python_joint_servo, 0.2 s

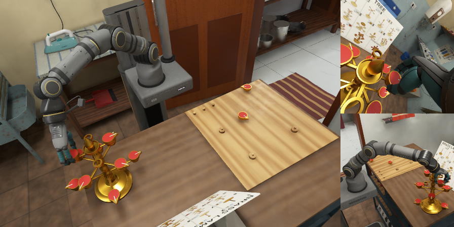R joints 50 40 -3 56 26 54 -43, 474 -425 264, 0 -1 -100, 95 -32 0, 35, tips 12 14 104, 18 62 105, 3 63 106. Torso joints 592. Base. Camera 1012 -267 830, -66 24 -71, 44 89 -12
arm.servo_j([0.881, 0.700, -0.056, 0.978, 0.457, 0.946, -0.758])
arm.gripper.move(0.035)
arm.move_thumb(0.012, 0.014, 0.104)
arm.move_index(0.018, 0.062, 0.105)
arm.move_middle(0.003, 0.063, 0.106)
torso.move(0.592)
base.move(0.000, 0.000, 0.000)

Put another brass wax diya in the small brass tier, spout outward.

arm.servo_j([0.882, 0.702, -0.056, 0.973, 0.457, 0.950, -0.757])
arm.gripper.move(0.021)
arm.move_thumb(0.013, 0.022, 0.104)
arm.move_index(0.018, 0.058, 0.105)
arm.move_middle(0.003, 0.059, 0.105)
